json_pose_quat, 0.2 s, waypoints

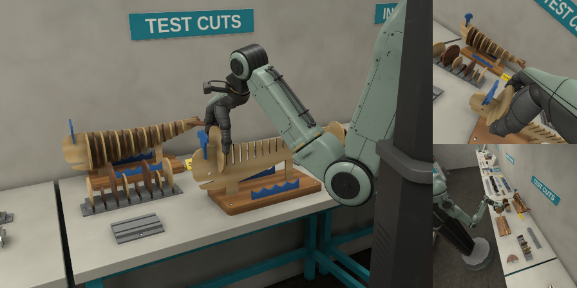R 413 358 994, 2 7 -100, 93 36 4, 88, tips 21 3 149, 26 117 149, 6 102 149, -16 106 145. Base. Camera -574 341 1307, 95 2 -31, 1 -100 -5
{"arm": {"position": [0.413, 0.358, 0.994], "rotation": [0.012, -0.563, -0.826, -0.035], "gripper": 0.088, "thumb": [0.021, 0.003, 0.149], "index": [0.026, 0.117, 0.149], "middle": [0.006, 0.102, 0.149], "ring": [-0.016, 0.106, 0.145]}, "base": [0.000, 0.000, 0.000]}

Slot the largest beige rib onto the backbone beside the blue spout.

{"arm": {"position": [0.413, 0.358, 0.982], "rotation": [0.012, -0.561, -0.827, -0.035], "gripper": 0.073, "thumb": [0.023, 0.028, 0.149], "index": [0.025, 0.093, 0.151]}}
